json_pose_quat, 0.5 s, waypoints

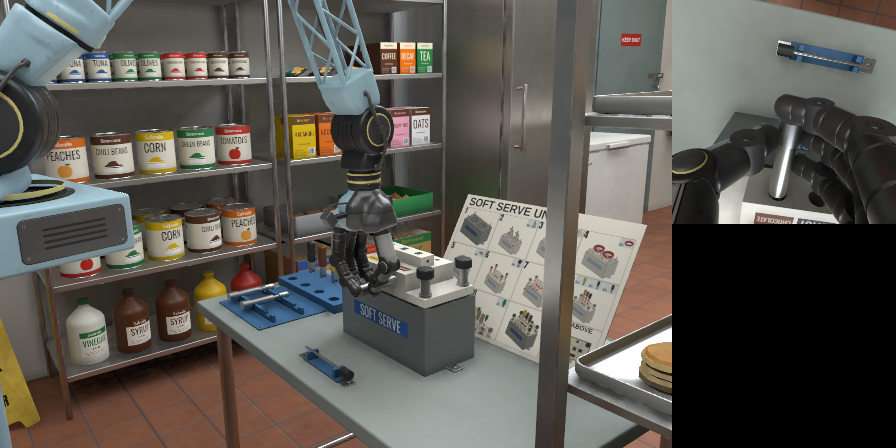R 559 -215 171, 1 -1 -100, 7 100 -1, 15, tips 0 -15 174, 30 1 173, 0 23 179, -30 17 178. Base. Camera -203 -892 527, 69 68 -23, 70 -72 -3
{"arm": {"position": [0.559, -0.215, 0.171], "rotation": [0.006, 0.033, 0.999, -0.004], "gripper": 0.015, "thumb": [0.000, -0.015, 0.174], "index": [0.030, 0.001, 0.173], "middle": [0.000, 0.023, 0.179], "ring": [-0.030, 0.017, 0.178]}, "base": [0.000, 0.000, 0.000]}

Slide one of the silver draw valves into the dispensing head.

{"arm": {"position": [0.566, -0.219, 0.173], "gripper": 0.001, "thumb": [0.000, 0.006, 0.164], "index": [0.030, 0.001, 0.172], "middle": [0.000, 0.002, 0.170], "ring": [-0.030, -0.002, 0.171]}}
